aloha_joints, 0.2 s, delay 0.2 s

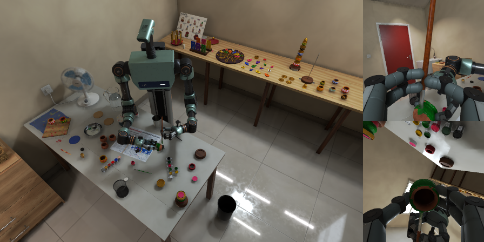R joints 16 -4 86 68 -84 166, 543 14 191, 16 95 -27, -89 3 -46, 37, tips 0 -27 146, 12 27 146, -12 27 146. L joints 0 6 104 102 -61 -1, 517 60 288, 43 -88 20, -87 -47 -18, 1, tips 0 10 129, 12 -7 131, -12 -8 130. Torso joints 725. Base. Camera 1446 210 1377, -69 -1 -72, 2 100 -3
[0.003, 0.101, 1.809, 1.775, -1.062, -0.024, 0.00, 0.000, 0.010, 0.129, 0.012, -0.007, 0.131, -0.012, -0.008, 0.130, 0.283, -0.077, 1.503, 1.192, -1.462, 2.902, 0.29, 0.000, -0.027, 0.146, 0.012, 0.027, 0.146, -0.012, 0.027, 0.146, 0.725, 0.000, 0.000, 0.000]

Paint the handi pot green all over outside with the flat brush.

[-0.011, 0.051, 1.824, 1.738, -1.073, -0.043, 0.00, 0.000, -0.006, 0.117, 0.012, 0.008, 0.121, -0.012, 0.005, 0.121, 0.283, -0.077, 1.503, 1.192, -1.462, 2.902, 0.17, 0.000, -0.013, 0.142, 0.012, 0.016, 0.144, -0.012, 0.013, 0.142, 0.725, 0.000, 0.000, 0.000]
